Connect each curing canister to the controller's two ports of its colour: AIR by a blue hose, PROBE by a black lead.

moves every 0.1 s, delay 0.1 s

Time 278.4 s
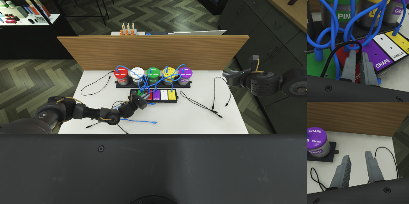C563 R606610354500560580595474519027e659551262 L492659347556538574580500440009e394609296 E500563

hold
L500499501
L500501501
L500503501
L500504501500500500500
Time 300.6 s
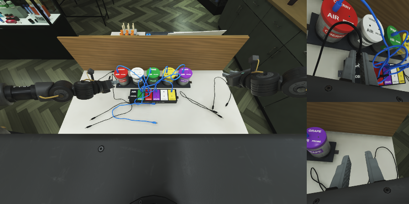C563 R606610354500560580595474519027e659551262 L442632360538553575591465479009e360569289 E500563

L502498552523496518500
L505503550519496516500
L506507545514496513500
L506509533509497508500
L506508520
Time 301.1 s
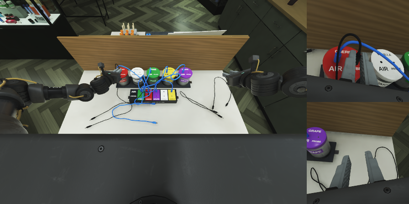C563 R606610354500560580595474519027e659551262 L443632385521534592598498478009e374581300 E500563

L504506508
hold
L502500501
hold
hold
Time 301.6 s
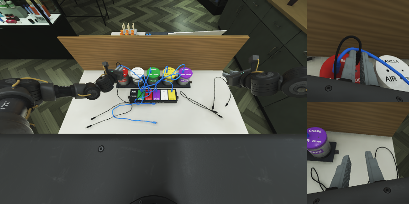C563 R606610354500560580595474519027e659551262 L444634388520532593598500479009e376583301 E500563

hold
L503501500
L504502499
L505503498
L505503498499501500500e503498504
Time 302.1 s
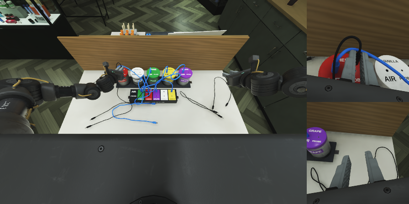C563 R606610354500560580595474519027e659551262 L445634388520532593598500479009e376583301 E500563

L504505499
L502506500
L501507499
L500506500
L500506500
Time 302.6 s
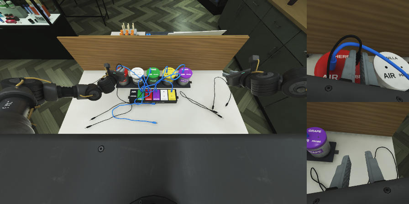C563 R606610354500560580595474519027e659551262 L446637388521533592598500478009e377584302 E500563

L500507500
L500508500
hold
L500508500498500501500
hold
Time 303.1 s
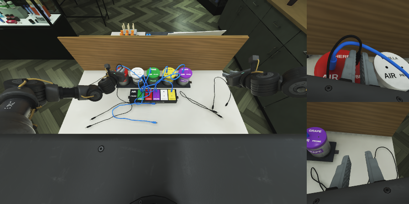C563 R606610354500560580595474519027e659551263 L445637388520531593598500479009e378585303 E500563

hold
L500503500
L500498500
L499497499
L498497498
hold
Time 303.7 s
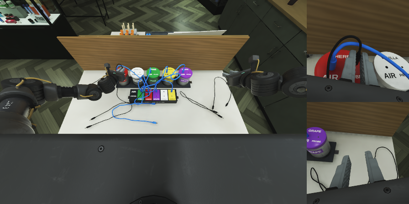C563 R606610354500560580595474519027e659551262 L445636387520533592598500479009e377583301 E500563

L500500499
L500503500
L500505501
L500506500
L500506500
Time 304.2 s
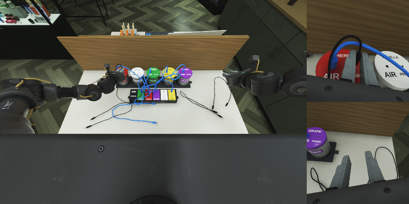C563 R606610354500560580595474519027e659551262 L445637387520533592598500479009e377584302 E500563

hold
hold
hold
L500505500
L500507500
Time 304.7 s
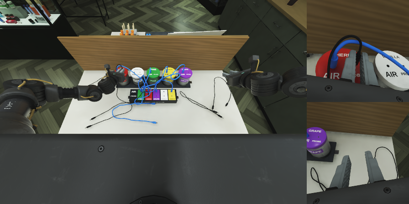C563 R606610354500560580595474519027e659551262 L445638388520532593598500479009e377585302 E500563

L500509500
L500510500
L500510500
hold
hold
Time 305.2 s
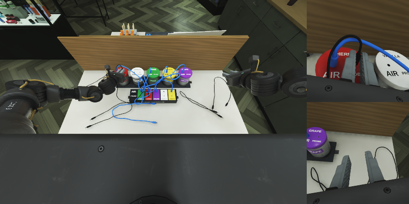C563 R606610354500560580595474519027e659551263 L445639388520531593598500479009e378586302 E500563

hold
L500509500
L500511500497500501500
L500513500496500501500
L500515500
L500517500
L500519500
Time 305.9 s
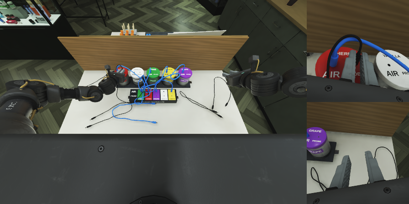C563 R606610354500560580595474519027e659551263 L445639388520531593598500479009e378586303 E500563

L500521500495501502500
L500522500
L500524500
L500526500
L499503504499500500500
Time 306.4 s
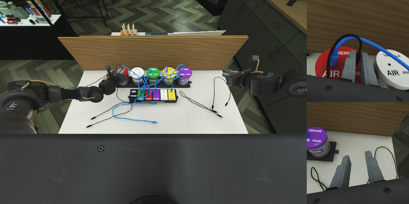C563 R606610354500559580595474519027e659551264 L445640389520530593598500479009e379587303 E500563

hold
hold
hold
hold
hold
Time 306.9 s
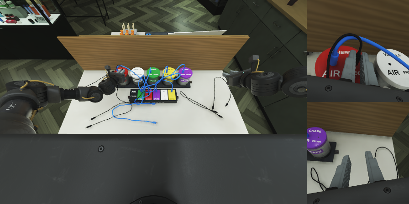C563 R606610354500560580595474519027e659551263 L445640388520532593598499479009e378586302 E500563

L499500504
L499498503
hold
hold
hold
